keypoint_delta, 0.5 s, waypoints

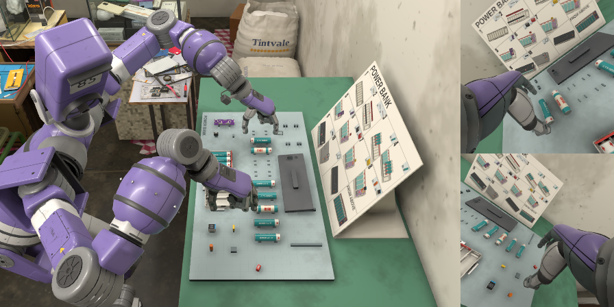R 2 749 632, 0 100 -1, 100 0 0, 51, tips 15 2 124, 15 92 126, 6 44 75, -10 41 66. L 86 850 1018, 0 100 -1, -100 0 4, 51, tips 15 -2 124, 15 -92 126, 7 -44 74, -10 -40 66. Base. Camera 911, -1 68 73, 100 1 0

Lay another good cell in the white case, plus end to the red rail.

R500500500t500500501i500500500m500500500r500500500 L502526500504501499495501505t500498500i500500500m500500500r500500500 B500500500
